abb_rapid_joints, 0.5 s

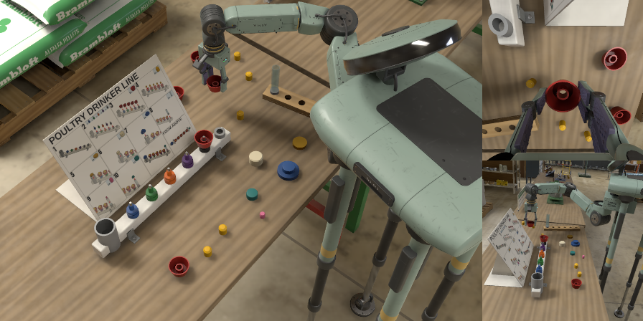R joints 39 108 -83 100 -71 94 -42, 707 114 116, 1 0 -100, 97 26 1, 52. Torso joints 590. Base. Camera -473 857 1528, 50 -35 -79, -58 -81 0
MoveAbsJ [39.3,108.4,-82.5,100.2,-71.0,93.8,-42.4], vmax, fine, tool0;
g_MoveTo 52.1;
Set_torso [590.2];
Set_base [0.0,0.0,0.0];

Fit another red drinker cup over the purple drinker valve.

MoveAbsJ [29.3,111.0,-77.5,105.6,-66.4,95.7,-25.4], vmax, fine, tool0;
g_MoveTo 43.0;
